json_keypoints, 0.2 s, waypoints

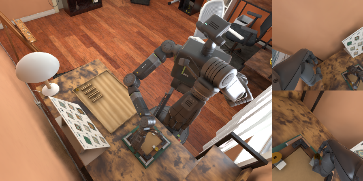R 560 -64 54, -1 1 -100, 100 2 -1, 11, tips 17 29 107, 18 64 107, 7 45 62, -10 42 56, -22 41 51. L 581 34 621, 0 0 -100, -97 25 0, 6, tips 17 -32 106, 18 -62 108, 6 -43 74, -10 -41 66, -22 -39 59. Base. Camera 893 35 1145, -53 -27 -81, -56 82 8
{"right": {"points": [560.7, -65.5, 174.4, 544.6, -64.3, 54.5, 575.3, -63.6, 54.3], "thumb": [16.8, 28.7, 106.8], "index": [18.5, 63.8, 107.3], "middle": [6.7, 45.0, 62.4], "ring": [-9.8, 41.9, 56.2], "little": [-21.7, 41.3, 50.8]}, "left": {"points": [580.6, 33.9, 740.9, 568.1, 37.5, 620.9, 593.1, 31.1, 620.9], "thumb": [17.2, -32.0, 106.1], "index": [17.7, -62.1, 108.4], "middle": [6.5, -43.4, 74.3], "ring": [-9.7, -40.6, 66.3], "little": [-21.7, -38.6, 59.3]}, "base": [0.0, 0.0, 0.000]}

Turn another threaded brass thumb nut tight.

{"right": {"points": [556.9, -63.9, 172.5, 550.6, -55.8, 52.5, 564.5, -70.1, 52.5], "thumb": [18.0, 33.7, 104.7], "index": [18.5, 57.8, 105.3], "middle": [6.8, 44.3, 62.8], "ring": [-9.9, 42.1, 55.9], "little": [-21.4, 41.3, 50.7]}, "left": {"points": [582.1, 34.3, 740.9, 569.5, 38.6, 620.9, 595.0, 32.3, 620.9], "thumb": [16.8, -32.0, 106.6], "index": [17.4, -61.8, 108.3], "middle": [6.5, -43.4, 74.5], "ring": [-9.8, -41.5, 66.3], "little": [-21.5, -38.6, 59.3]}, "base": [-0.2, -0.3, 0.000]}
